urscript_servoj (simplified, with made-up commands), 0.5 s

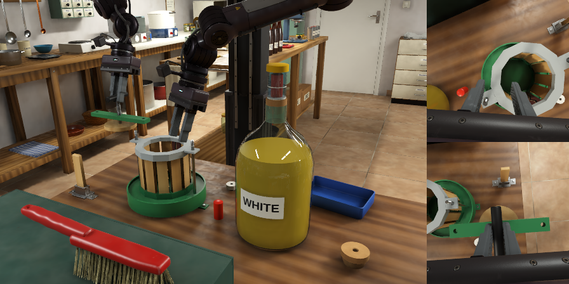R joints 69 56 -106 117 -49 -41 -42, 413 -198 252, 34 1 -94, 0 -100 -1, 15. L joints 50 33 -82 89 -49 -37 95, 491 64 202, 29 -17 -94, -50 -87 0, 42. Torso joints 946. Base. Camera 1215 558 511, -82 -45 -36, -47 88 -3
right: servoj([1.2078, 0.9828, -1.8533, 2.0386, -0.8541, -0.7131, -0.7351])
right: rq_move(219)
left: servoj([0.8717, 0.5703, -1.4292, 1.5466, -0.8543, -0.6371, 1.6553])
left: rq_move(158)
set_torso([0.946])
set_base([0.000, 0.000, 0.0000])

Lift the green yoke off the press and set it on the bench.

right: servoj([0.9964, 0.8778, -1.9764, 1.7255, -0.4040, -0.6762, -1.0428])
right: rq_move(237)
left: servoj([0.8710, 0.5716, -1.4299, 1.5479, -0.8510, -0.6374, 1.6539])
